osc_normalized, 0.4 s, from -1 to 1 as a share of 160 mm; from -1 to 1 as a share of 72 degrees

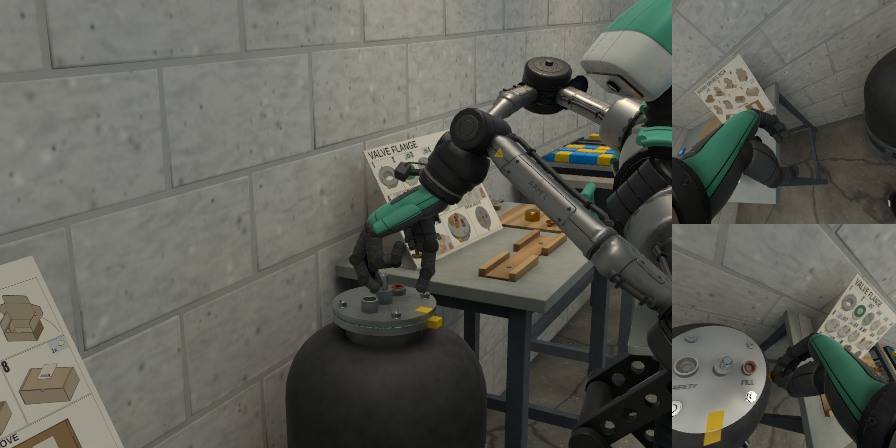R 479 -104 127, 0 -1 -100, 77 -64 0, 0, tips 15 41 124, 24 54 125, 6 53 125, -10 40 62, -21 39 56. L 339 401 231, 0 -1 -100, -99 -17 1, 44, tips 15 -17 125, 24 -76 125, 6 -77 125, -10 -40 66, -22 -39 60. Base. Camera 11 1315 567, 40 -88 -26, -91 -41 -3

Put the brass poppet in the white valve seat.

[0.000, 0.000, 0.000, 0.000, 0.000, 0.000, 1.00, 0.000, 0.000, 0.000, 0.000, 0.000, 0.000, 0.000, 0.000, 0.000, 0.000, 0.000, 0.000, 0.000, 0.000, 0.000, 0.000, 0.000, 0.000, 0.000, 0.000, 0.000, 0.08, 0.000, 0.000, 0.000, 0.000, 0.000, 0.000, 0.000, 0.000, 0.000, 0.000, 0.000, 0.000, 0.000, 0.000, 0.000, 0.025, 0.379, 0.034]
